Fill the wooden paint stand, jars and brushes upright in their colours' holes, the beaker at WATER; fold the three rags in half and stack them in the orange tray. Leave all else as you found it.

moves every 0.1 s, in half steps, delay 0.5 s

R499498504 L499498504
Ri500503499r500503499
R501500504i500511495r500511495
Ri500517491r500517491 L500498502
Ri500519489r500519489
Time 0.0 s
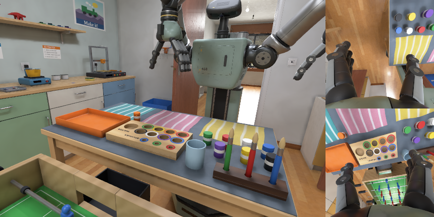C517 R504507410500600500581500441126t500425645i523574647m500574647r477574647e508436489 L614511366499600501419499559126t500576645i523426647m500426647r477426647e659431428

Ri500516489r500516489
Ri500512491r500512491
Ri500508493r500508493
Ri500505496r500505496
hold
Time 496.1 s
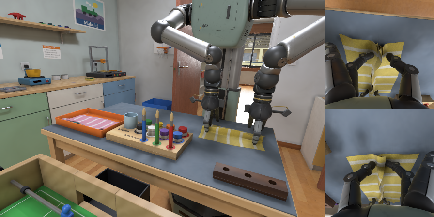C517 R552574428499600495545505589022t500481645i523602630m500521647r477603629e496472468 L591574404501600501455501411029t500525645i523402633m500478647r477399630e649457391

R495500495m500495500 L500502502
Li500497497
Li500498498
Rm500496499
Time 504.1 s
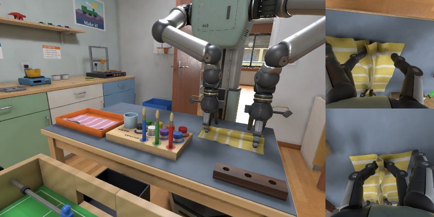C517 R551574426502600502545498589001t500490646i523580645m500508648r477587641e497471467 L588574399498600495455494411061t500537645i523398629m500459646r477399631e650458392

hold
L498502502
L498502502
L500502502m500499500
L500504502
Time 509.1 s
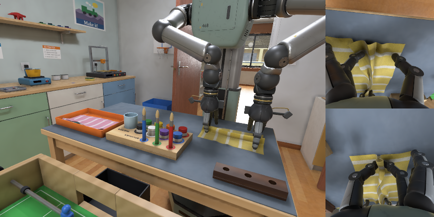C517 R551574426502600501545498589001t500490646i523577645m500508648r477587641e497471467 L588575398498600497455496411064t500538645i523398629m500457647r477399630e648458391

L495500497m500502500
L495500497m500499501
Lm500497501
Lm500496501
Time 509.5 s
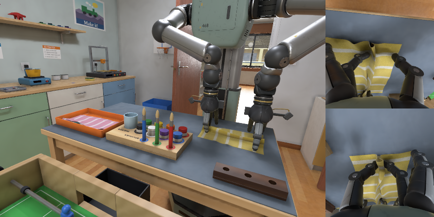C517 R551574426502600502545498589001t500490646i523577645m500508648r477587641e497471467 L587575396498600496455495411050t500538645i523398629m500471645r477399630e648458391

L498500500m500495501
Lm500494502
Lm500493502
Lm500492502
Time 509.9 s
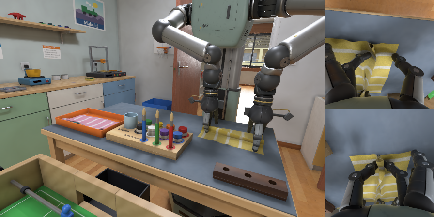C517 R551574426502600502545498589001t500490646i523577645m500508648r477587641e497471467 L586575395498600495455495411050t500539645i523398629m500472645r477399630e647458391

L501498506m500492502
L502494510m500491502
L502492512m500491501
L504490511498500500500m500492500
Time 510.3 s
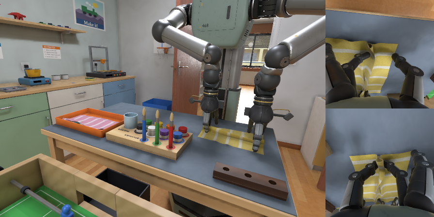C517 R551574426502600502545498589001t500490646i523577645m500508648r477587641e497471467 L586575394498600495455495411052t500539645i523398629m500469646r477399630e647458391

Lm500499499
Lm500503499
hold
hold
L502496508t500503500m500499500
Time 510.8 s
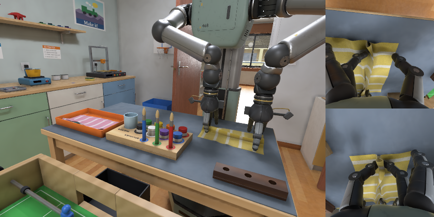C517 R551574426502600502545498589001t500490646i523577645m500508648r477587641e497471467 L586574395498600495455495411060t500539645i523398629m500462648r477399630e648457391

L502496512t500506500m500495500
L505496513t500507500m500493500
L505498513
L504500509m500497500
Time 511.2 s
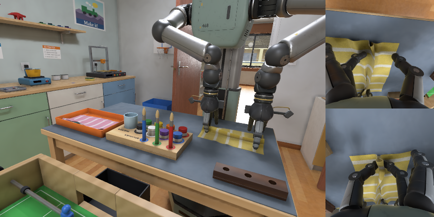C517 R551574426502600502545498589001t500490646i523577645m500508648r477587641e497471467 L587573396497600494455494411059t500538645i523398629m500462647r477399630e649457391

L502500508
L501502506
L501504504
L500506502
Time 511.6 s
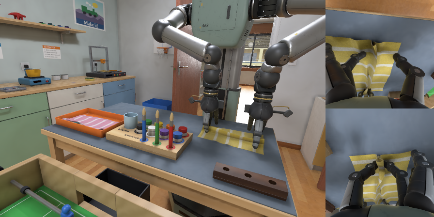C517 R551574426502600502545498589001t500490646i523577645m500508648r477587641e497471467 L587573397497600494455494411067t500543645i523398629m500458647r477398630e649457391

L498504502
L498504502
L498504502
hold
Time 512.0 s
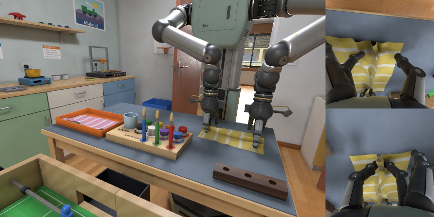C517 R551574426502600502545498589001t500490646i523577645m500508648r477587641e497471467 L588573399497600494455494411072t500545645i523398629m500456647r477398630e650457392

hold
L498502500
L498502498
L497502496m500499501
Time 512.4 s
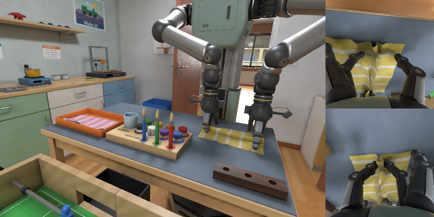C517 R551574426502600502545498589001t500490646i523577645m500508648r477587641e497471467 L588575399498600495455494411072t500545645i523398629m500456646r477398630e649458392

L495502495
L495504495
L495504495
L494504493m500504501
L494504493m500506501e495498497
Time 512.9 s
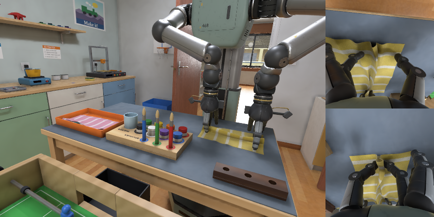C517 R551574426502600502545498589001t500490646i523577645m500508648r477587641e497471467 L588575398498600495455495411073t500545645i523398629m500455646r477398630e649458391

L497504495m500508501e500498498
L497502495m500510501
Lm500512501
Lm500513501
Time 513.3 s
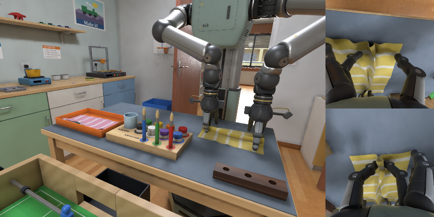C517 R551574426502600502545498589001t500490646i523577645m500508648r477587641e497471467 L587575397498600496455495411078t500545645i523398629m500450646r477398630e648458391

L497504496m500515500
Lm500516500
Lm500518500
Lm500518500
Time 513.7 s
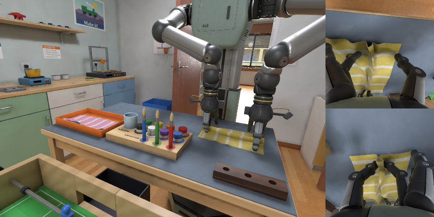C517 R551574426502600501545498589001t500490646i523577645m500508648r477587641e497471467 L587575397498600496455496411080t500545645i523398629m500448646r477398630e647457391

Lm500518500
Lm500518500
Lm500518500
hold
L495502495
L494502493m500517500
L494502491m500514499
L494502491
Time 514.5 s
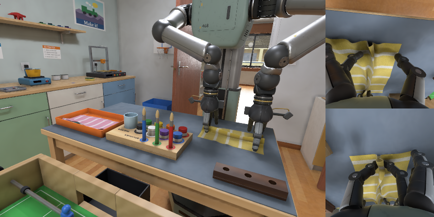C517 R551574426502600501545498589001t500490646i523577645m500508648r477587641e497471467 L587575397498600496455496411075t500546645i523398629m500454646r477398630e647457391

L494502491m500511499
L496500493m500506500
L497500495m500503500
L495500495m500501501
L494500493m500500501
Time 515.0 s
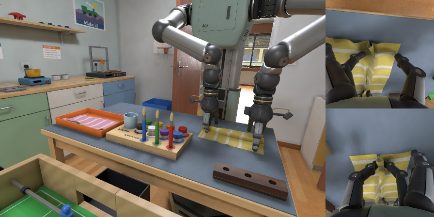C517 R551574426502600502545498589001t500490646i523577645m500508648r477587641e497471467 L587575396498600496455496411069t500546645i523398629m500459647r477398630e647457391

L494502493m500499501
Lm500499500
Lm500499500
L498502498
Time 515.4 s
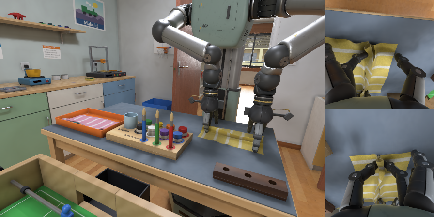C517 R551574426502600502545498589001t500490646i523577645m500508648r477587641e497471467 L586575395498600495455495411064t500546645i523398629m500464646r477398630e647457391

Lm500499501
Lm500502501r500499499
L500500502t500497500m500505501
L501498506t500493500m500508500
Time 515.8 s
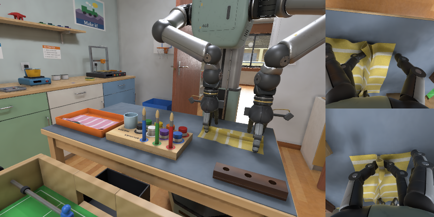C517 R551574426502600502545498589001t500490646i523577645m500508648r477587641e497471467 L585575393498600495455495411069t500546645i523398629m500460647r477398630e646457390

L502496508t500490500m500511500
L502496508t500488500m500512500
L502498508t500488500m500512500
L502498510t500488500m500505500
L504498509502500500500t500495500m500506500
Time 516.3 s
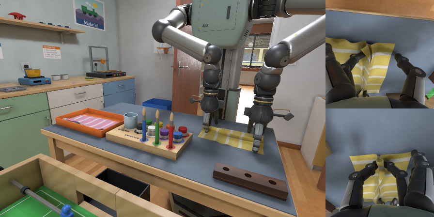C517 R551574426502600502545498589001t500490646i523577645m500508648r477587641e497471467 L585575393498600495455495411069t500546645i523398629m500459647r477399631e646457391

L504498507t500494500
L504498507502500500500t500495499i500501501m500508498r500499499
L502498508502500500500t500487496i500505504m500518494r500501501
L502498508502500498500t500497499i500499500m500504499r500498498
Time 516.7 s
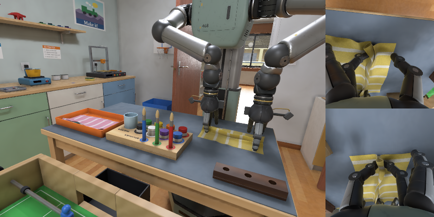C517 R551574426502600502545498589001t500490646i523577645m500508648r477587641e497471467 L586574394498600495455494411046t500534645i523398629m500471647r477399631e647457391

L502498508504500497500t500502501m500494502
L502498508505500497500
L504498507507500496500t500503501r500497497
L501498506507500496500
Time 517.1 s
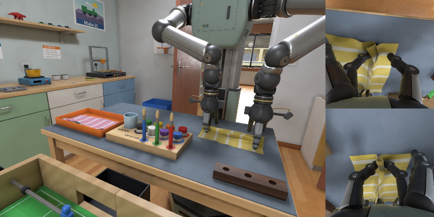C517 R551574426502600502545498589001t500490646i523577645m500508648r477587641e497471467 L587574396498600496455495411032t500527645i523398629m500477646r477399631e648457391

L501500504507500496500
L501500504507500496500
L499500504509500496500
L498500502507500496500
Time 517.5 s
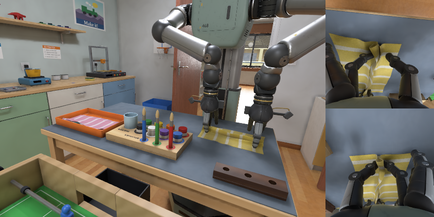C517 R551574426502600502545498589001t500490646i523577645m500508648r477587641e497471467 L587574397500600499455499411027t500524645i523398629m500479646r477400631e647457391

L500500502505500497500
L500500502
L500502502
hold
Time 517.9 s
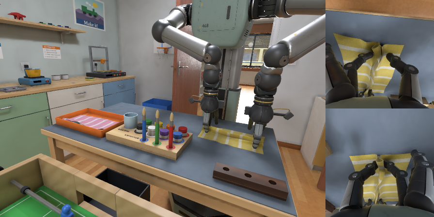C517 R551574426502600502545498589001t500490646i523577645m500508648r477587641e497471467 L588575398502600505455505411031t500525645i523398629m500477647r477400631e645457390

hold
L500502500t500503500m500498500
L500502498t500508500m500494500
L497500496t500513501m500491500
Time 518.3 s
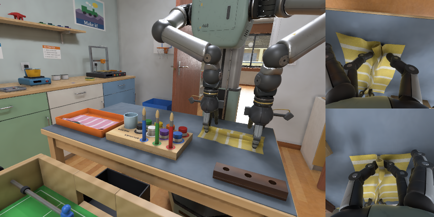C517 R551574426502600502545498589001t500490646i523577645m500508648r477587641e497471467 L587575398504600509455510411031t500525645i523397629m500477647r477400631e644458390

L497500495t500519501m500489500
L495500495t500523500m500489500
L494500493t500526499m500489500
L494500493t500528498m500489500
L497500495t500524498
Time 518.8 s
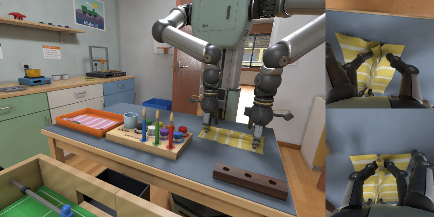C517 R551574426502600502545498589001t500490646i523577645m500508648r477587641e497471467 L587575397504600509455510411034t500525644i523397629m500473647r477400631e643458390

L497500495t500518498
L497500495t500510499
L497500495t500504500
L497498495t500500501
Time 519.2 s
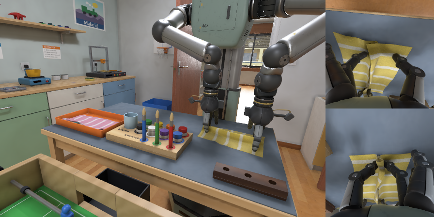C517 R551574426502600501545498589001t500490646i523577645m500508648r477587641e497471467 L587574396504600509455510411066t500544644i523397629m500460647r477400631e643458390

L497498496t500497501
L497498496t500495501
L497500496t500493501
L497500496t500492501e487498497
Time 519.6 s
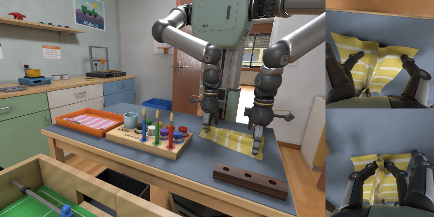C517 R551574426502600502545498589001t500490646i523577645m500508648r477587641e497471467 L586575395504600509455510411089t500561643i523397629m500455647r477400631e642458389

Lt500492501e489494496
Lt500492501
L501500504t500493501
Lt500493501
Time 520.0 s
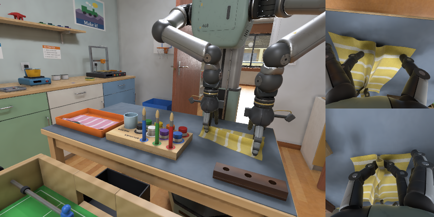C517 R551574426502600502545498589001t500490646i523577645m500508648r477587641e497471467 L585574393504600509455509411085t500557644i523397629m500455647r477400631e642457389

hold
L501496504
L501492506t500495500
L501488506498500500500
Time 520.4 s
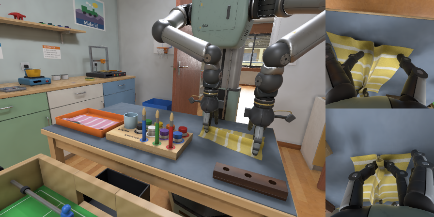C517 R551574426502600502545498589001t500490646i523577645m500508648r477587641e497471467 L585574392504600508455509411078t500550645i523397629m500455647r477400631e641456389

L499486506t500501500
L499490504t500503500
L500494502
hold
hold
